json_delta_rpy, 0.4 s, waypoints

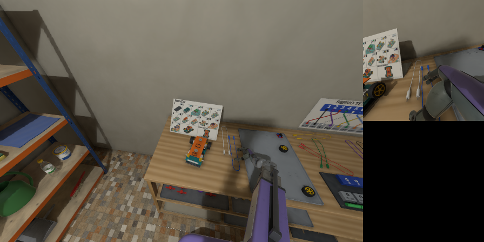R 670 -114 877, 25 73 -63, 95 -33 0, 76, tips 15 2 122, 24 93 122, 6 93 123, -8 32 78, -19 32 71. Base. Camera 39 185 1680, 75 13 -65, 17 -99 0

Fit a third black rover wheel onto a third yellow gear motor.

{"arm": {"position": {"x": -54.1, "y": -142.5, "z": 8.2}, "rotation": {"roll": -5.8, "pitch": 1.9, "yaw": -4.8}, "thumb": {"thumb_x": 0.0, "thumb_y": -0.3, "thumb_z": 0.0}, "index": {"index_x": -0.1, "index_y": -0.9, "index_z": 0.1}, "ring": {"ring_x": 0.0, "ring_y": 0.0, "ring_z": -0.1}, "little": {"little_x": 0.3, "little_y": 0.1, "little_z": 0.2}}, "base": {"forward": 0.1, "left": 0.0, "turn_left": 0.0}}
